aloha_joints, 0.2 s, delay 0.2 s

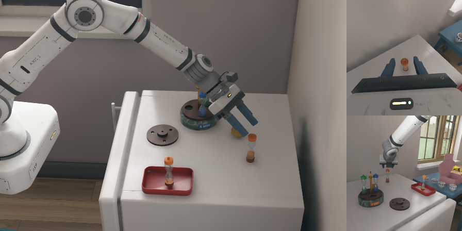R joints -17 42 89 -81 30 -73, 793 108 125, 72 -30 -63, -38 -92 0, 51. Torso joints 488. Camera 843 -1229 1174, -16 78 -60, 98 19 -2
[-0.297, 0.731, 1.559, -1.417, 0.526, -1.275, 0.46, 0.488]

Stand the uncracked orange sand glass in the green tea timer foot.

[-0.297, 0.738, 1.556, -1.429, 0.524, -1.261, 0.46, 0.488]
